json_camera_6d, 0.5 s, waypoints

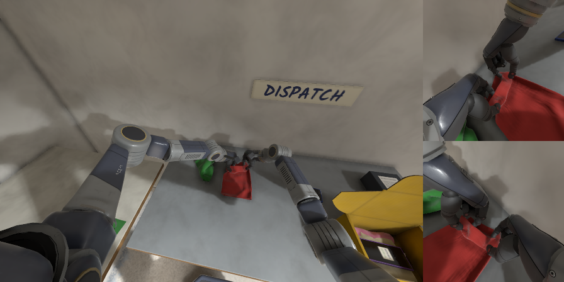R 183 132 810, -20 76 62, -26 -65 71, 8, tips 15 32 123, 15 67 125, 6 44 68, -10 40 61, -21 40 54. L 105 141 800, 14 79 59, -56 56 -62, 7, tips 15 -34 123, 16 -67 125, 6 -44 67, -9 -40 59, -21 -40 54. Base. Head 10 42. Camera 685, 0 -74 -67
{"right": {"position": [0.183, 0.132, 0.810], "rotation": [-0.943, 0.016, -0.333, -0.264, -0.649, 0.714], "gripper": 0.008, "thumb": [0.015, 0.032, 0.123], "index": [0.015, 0.067, 0.125], "middle": [0.006, 0.044, 0.068], "ring": [-0.010, 0.040, 0.061], "little": [-0.021, 0.040, 0.054]}, "left": {"position": [0.105, 0.141, 0.800], "rotation": [0.818, 0.239, -0.523, -0.556, 0.558, -0.616], "gripper": 0.007, "thumb": [0.015, -0.034, 0.123], "index": [0.016, -0.067, 0.125], "middle": [0.006, -0.044, 0.067], "ring": [-0.009, -0.040, 0.059], "little": [-0.021, -0.040, 0.054]}, "base": [0.000, 0.000, 0.000], "head": [0.175, 0.735]}

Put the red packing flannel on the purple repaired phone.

{"right": {"position": [0.181, 0.172, 0.728], "rotation": [-0.953, -0.034, -0.300, -0.204, -0.661, 0.722], "gripper": 0.020, "thumb": [0.015, 0.022, 0.125], "index": [0.016, 0.071, 0.125], "middle": [0.006, 0.044, 0.074], "ring": [-0.010, 0.041, 0.065], "little": [-0.021, 0.039, 0.060]}, "left": {"position": [0.087, 0.166, 0.736], "rotation": [0.864, 0.177, -0.471, -0.476, 0.593, -0.650], "gripper": 0.020, "thumb": [0.014, -0.022, 0.124], "index": [0.015, -0.071, 0.125], "middle": [0.006, -0.044, 0.073], "ring": [-0.010, -0.040, 0.065], "little": [-0.022, -0.039, 0.059]}, "base": [0.000, 0.000, 0.000], "head": [0.175, 0.735]}
